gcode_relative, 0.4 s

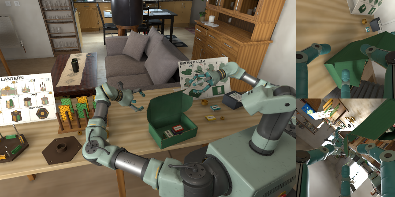R 559 -163 1066, 21 92 -34, -95 11 -28, 49, tips 0 -33 147, 29 16 147, -28 16 147. L 614 159 1008, 19 -80 -57, 9 -56 82, 63, tips 0 40 146, 35 -20 147, -34 -20 147. Base. Camera -181 480 1605, 75 -35 -56, -42 -91 1

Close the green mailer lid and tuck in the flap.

T1 G91 G1 X29.7 Y-0.1 Z-14.6 A-13.6 B-22.3 C15.9 S57.3
T1 M100 (thumb) 0.0 -3.2 0.0
T1 M100 (index) 2.6 2.3 0.1
T1 M100 (middle) -2.8 2.3 0.2
T2 G91 G1 X0.0 Y0.0 Z0.0 A0.0 B0.0 C0.0 S63.7
